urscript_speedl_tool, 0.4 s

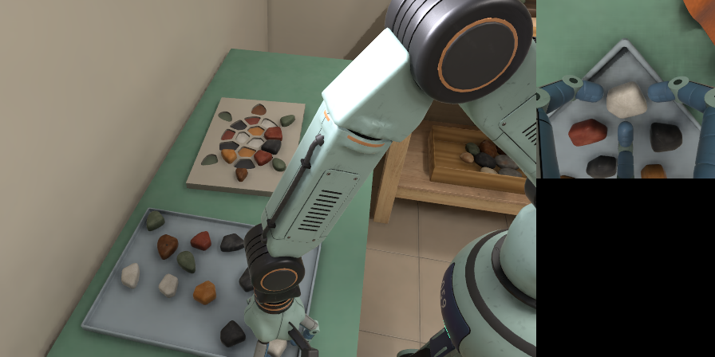R 1 746 366, 1 100 0, -100 1 -8, 50, tips 0 -33 134, 28 17 134, -28 16 134. Base. Camera 765, -1 69 72, 100 1 0

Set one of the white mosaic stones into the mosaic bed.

speedl(in_tool([0.000, 0.001, 0.006, 0.00, 0.00, 0.00]), a=5)
rq_move(175)
set_thumb([0.000, 0.013, -0.003])
set_index([-0.011, -0.008, -0.003])
set_middle([0.011, -0.005, -0.003])
set_base([0.000, 0.000, 0.000])
